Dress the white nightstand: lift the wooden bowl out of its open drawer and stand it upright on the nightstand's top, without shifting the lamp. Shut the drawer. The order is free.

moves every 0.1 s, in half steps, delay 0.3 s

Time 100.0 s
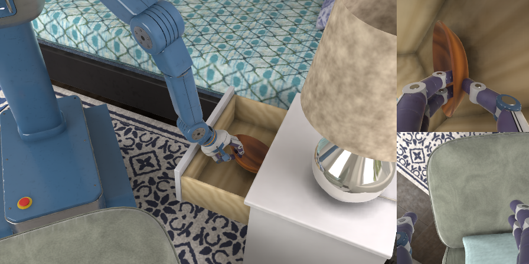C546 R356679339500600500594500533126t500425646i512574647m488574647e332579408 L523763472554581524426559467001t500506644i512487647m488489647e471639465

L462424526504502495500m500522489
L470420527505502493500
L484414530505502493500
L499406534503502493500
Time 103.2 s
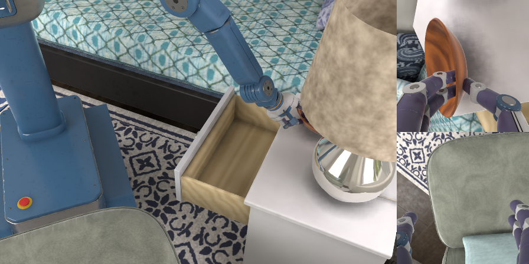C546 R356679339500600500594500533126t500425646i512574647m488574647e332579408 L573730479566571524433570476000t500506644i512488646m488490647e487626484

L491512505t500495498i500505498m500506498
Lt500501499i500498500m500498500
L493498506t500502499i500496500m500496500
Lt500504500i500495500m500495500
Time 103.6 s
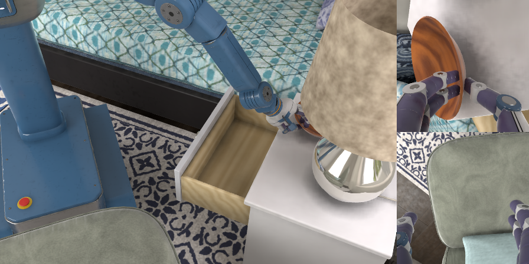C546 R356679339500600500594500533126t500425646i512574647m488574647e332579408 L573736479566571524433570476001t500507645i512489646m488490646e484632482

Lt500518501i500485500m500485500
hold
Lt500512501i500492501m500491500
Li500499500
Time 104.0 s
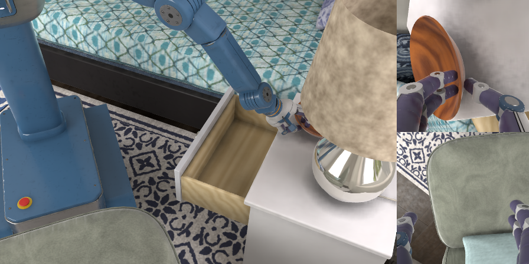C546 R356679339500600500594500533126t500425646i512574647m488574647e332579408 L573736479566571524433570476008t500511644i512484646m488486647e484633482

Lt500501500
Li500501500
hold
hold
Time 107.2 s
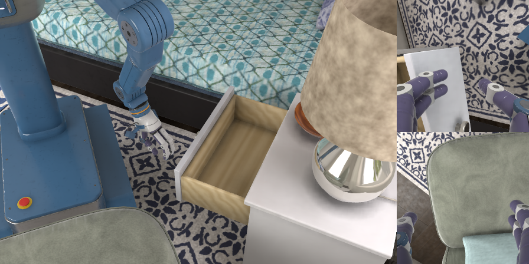C546 R356679339500600500594500533126t500425646i512574647m488574647e332579408 L466757468534590474428543555042t500531645i512471647m488471647e466631457

L517516494
hold
hold
hold
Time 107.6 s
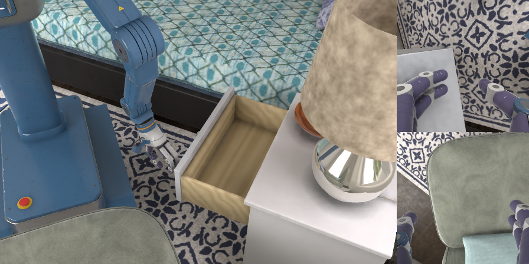C546 R356679339500600500594500533126t500425646i512574647m488574647e332579408 L470769467534590474428543555042t500531645i512471647m488471647e461643457

L512500496
L525500491
L536502484
L544502481497500497500
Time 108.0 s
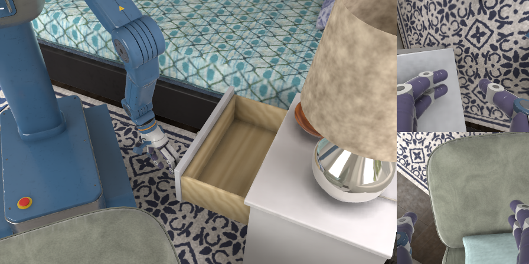C546 R356679339500600500594500533126t500425646i512574647m488574647e332579408 L470769466533591474428542555042t500531645i512471647m488471647e461643457

L560502472496500494500m500497500
L573504467496500494500m500495500
L582504461496500494500m500494501
L582502461494500493500
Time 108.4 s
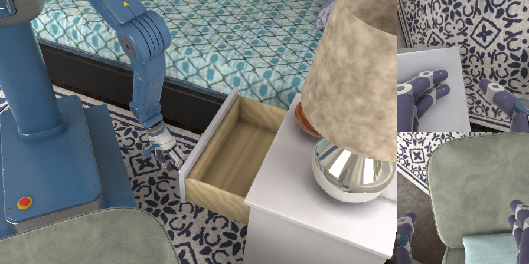C546 R356679339500600500594500533126t500425646i512574647m488574647e332579408 L477769464534590473429543555041t500531645i512471647m488474646e464641459

L581502463494500493500m500494501
L581502463494500493500m500493501
L579502462496500494500m500493501
L579502464496500494500m500492501
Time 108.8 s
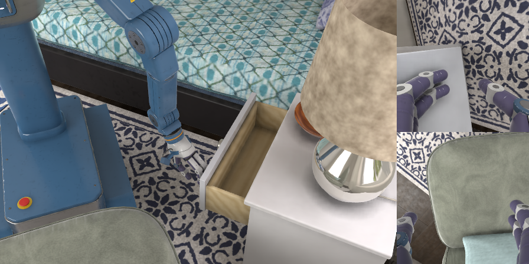C546 R356679339500600500594500533126t500425646i512574647m488574647e332579408 L492770456538588470431548554041t500531645i512471647m488474646e468640463

L577500464494500493500
L577500464494500493500m500492501
L566502470496500494500
L552500477498500495500
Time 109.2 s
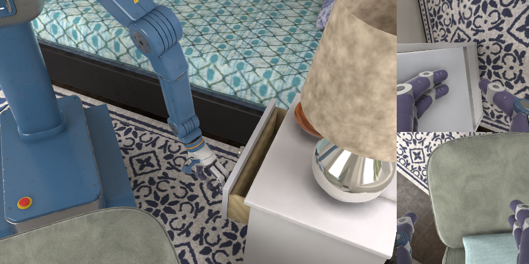C546 R356679339500600500594500533126t500425646i512574647m488574647e332579408 L511770447542585467433553552042t500531645i512471647m488472647e470643466

L536500484m500494500
L528498489
L521498491
L518500492m500496500
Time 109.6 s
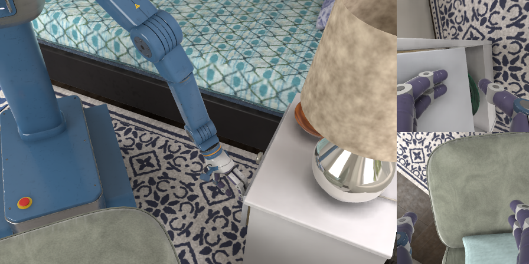C546 R356679339500600500594500533126t500425646i512574647m488574647e332579408 L524771441545582465435557550043t500531645i512471647m488470647e470647469

L518500492
L516498493
L508498497m500497500
hold
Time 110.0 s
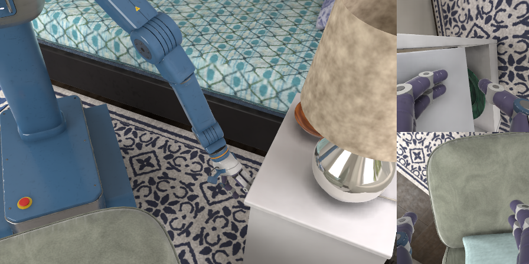C546 R356679339500600500594500533126t500425646i512574647m488574647e332579408 L529770438545582465435557550044t500531645i512471647m488468647e470650471

hold
hold
L503500499m500489501
L506500496
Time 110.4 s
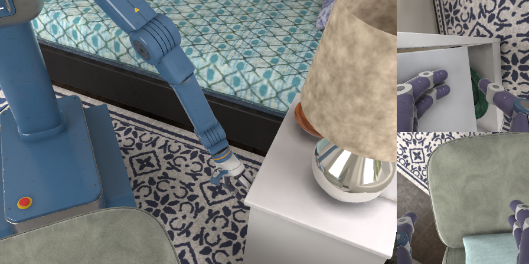C546 R356679339500600500594500533126t500425646i512574647m488574647e332579408 L531770438547581465436558550041t500531645i512471647m488475646e469651472

Lm500486502
Lm500483503
Li500498500m500480503
Lm500478503
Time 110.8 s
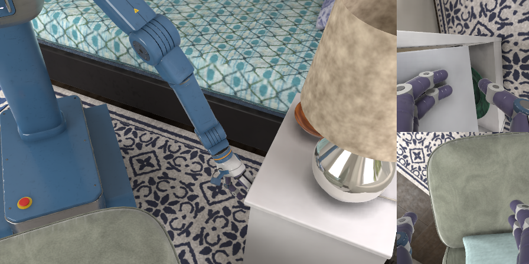C546 R356679339500600500594500533126t500425646i512574647m488574647e332580408 L532770438547581465437559551038t500531645i512472646m488479644e469652472

L498500499i500497500m500477503
L485500505m500476503
L466498515t500505500i500492501m500469502
L441488524t500517500i500482500m500457497
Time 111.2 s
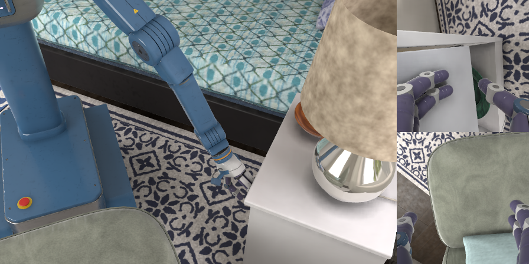C546 R355679339500600500594500533126t500425646i512574647m488574647e332580408 L532770438548580465437560550038t500531645i512472646m488479645e469653472

L422478534t500523500i500477500m500458492
L416470540t500518500i500482500m500488498
L417470541499500502500m500508501
L423470538i500497500m500516504
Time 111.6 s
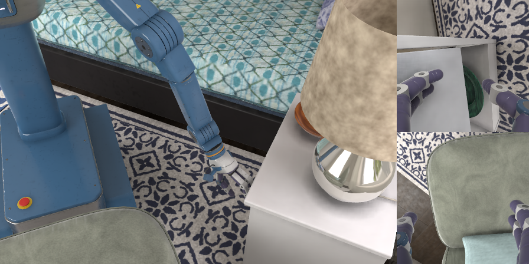C546 R356679339500600500594500533126t500425646i512574647m488574647e332580408 L526769440547581465436558550061t500536646i512464647m488450648e470647470

L430472537m500511502
L443478529m500506501
L464488520m500503500
L481496510
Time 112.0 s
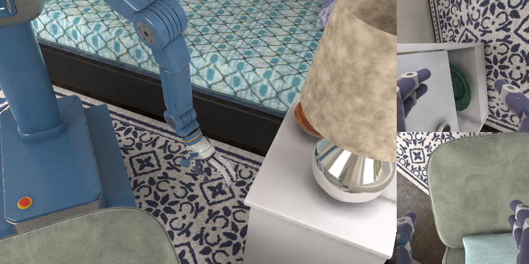C546 R356679339500600500594500533126t500425646i512574647m488574647e332579408 L507762449546581464435558550091t500553646i512447647m488443646e473636466

hold
hold
hold
hold
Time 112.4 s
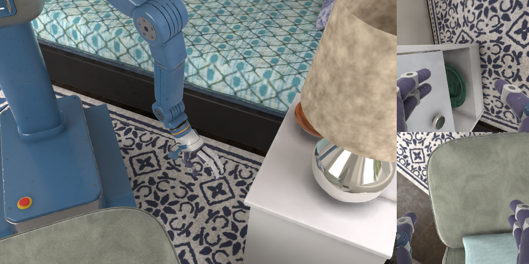C546 R356679339500600500594500533126t500425646i512574647m488574647e332579408 L501759452546582464435558550089t500554646i512447647m488447647e474633465

hold
hold
hold
hold
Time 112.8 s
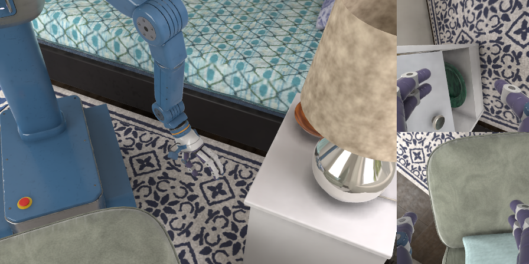C546 R356679339500600500594500533126t500425646i512574647m488574647e332579408 L501759452545582464435558550089t500554646i512447647m488447647e473633465

hold
hold
hold
hold
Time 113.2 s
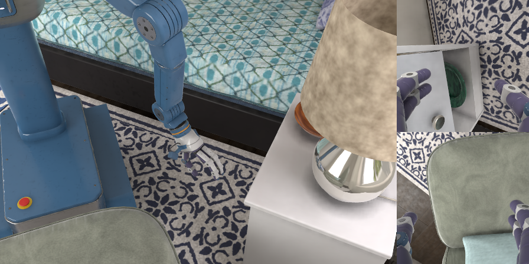C546 R356679339500600500594500533126t500425646i512574647m488574647e332579408 L501759452545582464435558550089t500554646i512447647m488447647e474633465

hold
hold
hold
hold
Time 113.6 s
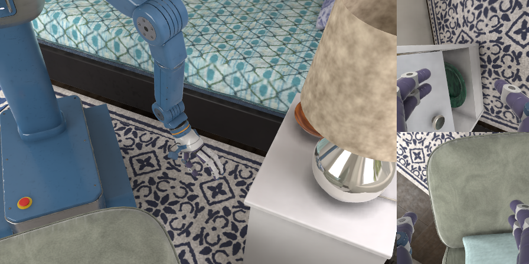C546 R356679339500600500594500533126t500425646i512574647m488574647e332579408 L501759452545582464435558550089t500554646i512447647m488447647e474633465

hold
hold
hold
hold
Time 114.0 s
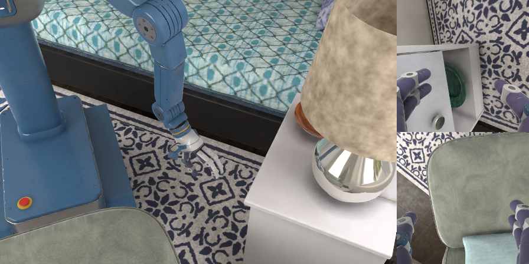C546 R356679339500600500594500533126t500425646i512574647m488574647e332579408 L501759452545582464435558550089t500554646i512447647m488447647e474633465

done
